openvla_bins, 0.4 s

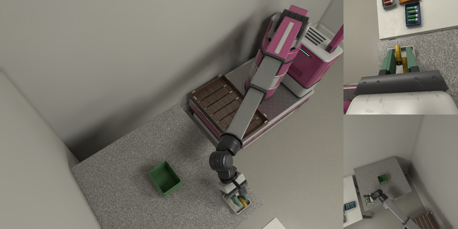R 266 331 1061, 45 86 25, -81 51 -29, 26. Camera 1145, 1 -49 -87

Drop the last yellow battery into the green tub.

117 121 122 128 128 128 0
